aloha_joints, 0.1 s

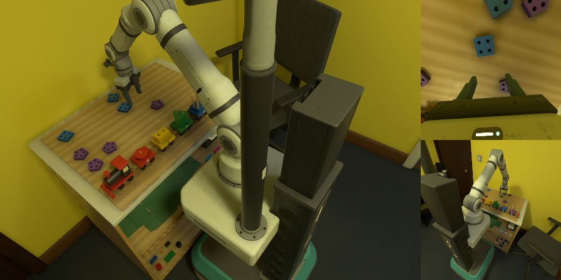R joints 4 41 91 0 49 -20, 650 -41 849, -1 0 -100, 28 -96 0, 64. Torso joints 444. Base. Camera -268 459 1620, 47 -48 -74, -77 -63 -9
[0.068, 0.718, 1.581, -0.005, 0.849, -0.352, 0.58, 0.444, 0.000, 0.000, 0.000]

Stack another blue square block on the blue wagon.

[0.034, 0.827, 1.429, 0.005, 0.883, -0.377, 0.58, 0.444, 0.000, 0.000, 0.000]
